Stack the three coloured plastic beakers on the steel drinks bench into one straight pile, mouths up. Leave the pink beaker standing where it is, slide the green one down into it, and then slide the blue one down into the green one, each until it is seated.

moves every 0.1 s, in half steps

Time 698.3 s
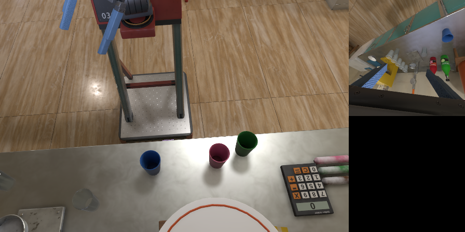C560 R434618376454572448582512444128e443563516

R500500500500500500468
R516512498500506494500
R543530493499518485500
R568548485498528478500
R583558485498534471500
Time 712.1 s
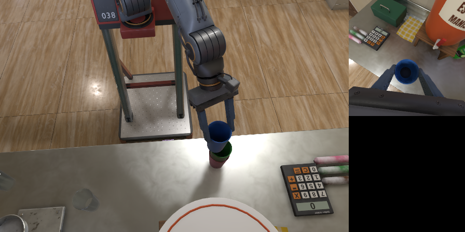C560 R532673331520589460411499454072e471574450

R542524503
R516518502501498498500
hold
hold
hold
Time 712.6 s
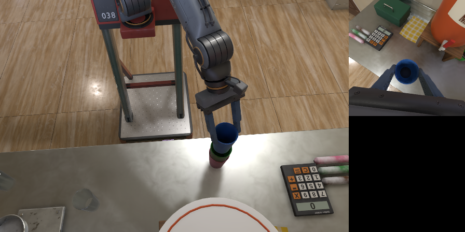C560 R536676331521589460412500453072e474576448

R500520500
R500542500
R500558500
R498556499
R498552499
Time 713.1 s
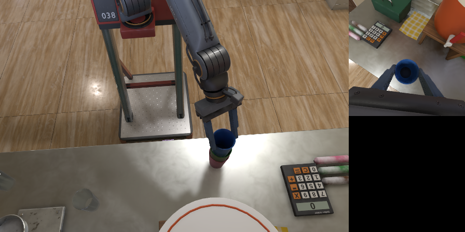C560 R536688331521589460412500453072e475578444

R500538500
R500528500
R500522500
hold
R499508502
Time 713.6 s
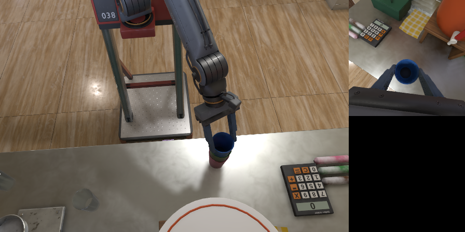C560 R536693331521589460412500453072e476579443

hold
hold
R500504500502500501516
R500502500
R500500500
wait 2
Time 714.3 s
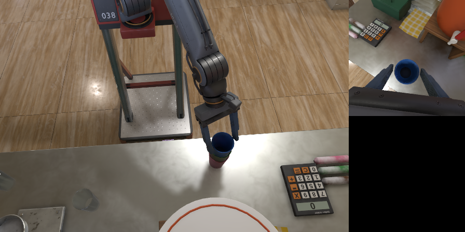C560 R536693331521589460412500453088e477579442

hold
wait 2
R493472512
R485444527500500500532
R478426541
R475430548
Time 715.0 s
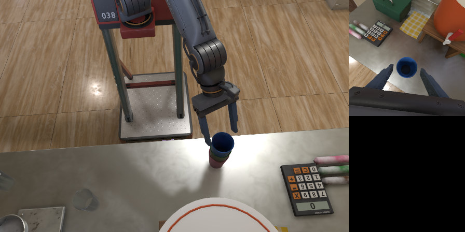C560 R533683336521589460412500453088e473574449

R468430561
R463438567
R469452559
R477468543
R488484521
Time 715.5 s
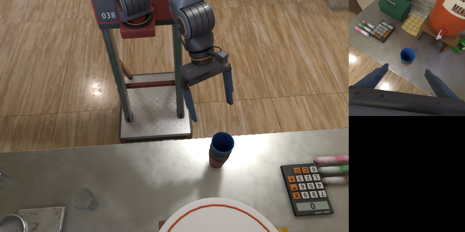C560 R525668351521589460412500453120e464566467

R495494507
hold
hold
hold
hold
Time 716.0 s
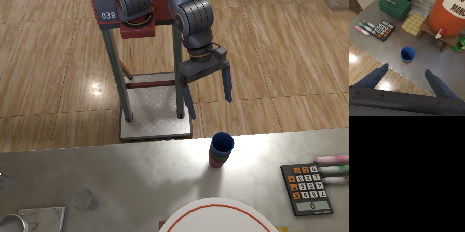C560 R525668352521589460412500453120e463566467

hold
hold
hold
hold
hold
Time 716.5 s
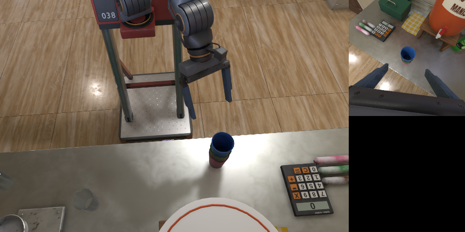C560 R525668352521589460412500453120e463566467

done
